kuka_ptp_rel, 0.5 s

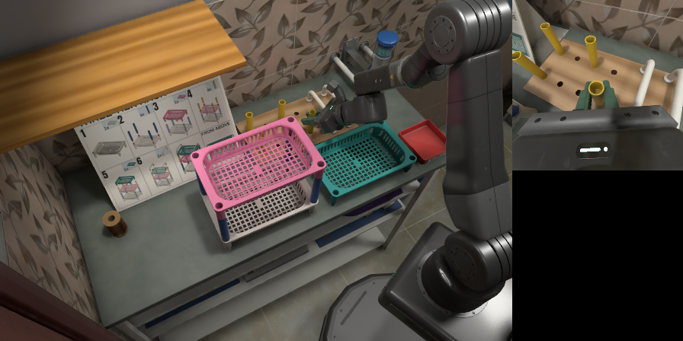R joints 27 47 92 98 26 58, 619 -164 79, 76 10 -64, 13 -99 -1, 19. Torso joints 461. Camera 189 515 1000, 38 -40 -83, -74 -67 -2

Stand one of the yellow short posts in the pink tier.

PTP_REL {A1 -7.00, A2 -11.10, A3 -0.14, A4 -21.13, A5 -1.49, A6 27.36}
GRIP(0.7)
